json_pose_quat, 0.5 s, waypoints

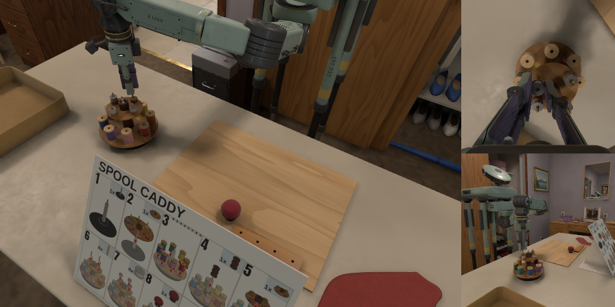R 658 -292 158, 0 0 -100, 72 69 0, 18. Base. Camera 1168 325 709, -60 -32 -73, -52 85 5
{"arm": {"position": [0.658, -0.292, 0.158], "rotation": [0.001, 0.391, 0.920, -0.001], "gripper": 0.018}, "base": [0.000, 0.000, 0.000]}

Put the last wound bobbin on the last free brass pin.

{"arm": {"position": [0.658, -0.292, 0.152], "gripper": 0.010}}
